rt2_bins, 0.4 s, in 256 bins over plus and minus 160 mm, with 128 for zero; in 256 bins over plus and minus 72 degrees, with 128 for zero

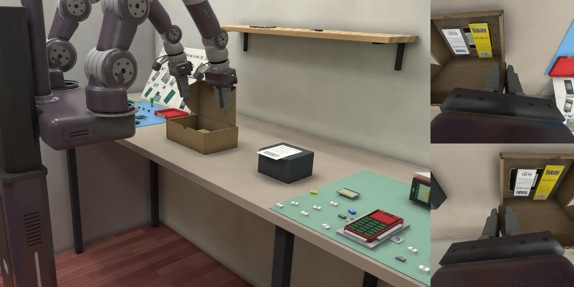R 483 -138 1011, 25 4 -97, -21 98 -1, 18. L 479 85 1010, 23 -5 -97, 22 98 1, 18. Base. Camera -401 -1174 1306, 60 74 -30, 78 -63 2

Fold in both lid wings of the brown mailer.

0 127 130 130 126 133 181 141 127 125 129 130 133 75 140 128 128 128
